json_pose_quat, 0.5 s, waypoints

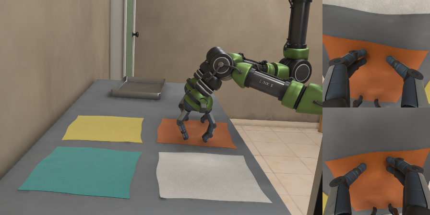R 428 -108 22, -1 0 -100, -100 6 1, 44, tips 0 -31 146, 12 30 147, -12 30 147. L 432 87 23, -1 0 -100, 100 4 -1, 44, tips 0 31 145, 12 -30 147, -12 -29 147. Base. Camera 502 1070 397, 5 -96 -28, -100 -6 5
{"right": {"position": [0.428, -0.108, 0.022], "rotation": [0.004, 0.686, -0.728, -0.005], "gripper": 0.044, "thumb": [0.000, -0.031, 0.146], "index": [0.012, 0.030, 0.147], "middle": [-0.012, 0.030, 0.147]}, "left": {"position": [0.432, 0.087, 0.023], "rotation": [0.005, -0.692, -0.722, 0.004], "gripper": 0.044, "thumb": [0.000, 0.031, 0.145], "index": [0.012, -0.030, 0.147], "middle": [-0.012, -0.029, 0.147]}, "base": [0.000, 0.000, 0.000]}

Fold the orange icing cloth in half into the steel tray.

{"right": {"position": [0.428, -0.108, 0.016], "middle": [-0.012, 0.031, 0.147]}, "left": {"position": [0.432, 0.087, 0.018], "thumb": [0.000, 0.032, 0.145], "middle": [-0.012, -0.030, 0.147]}}
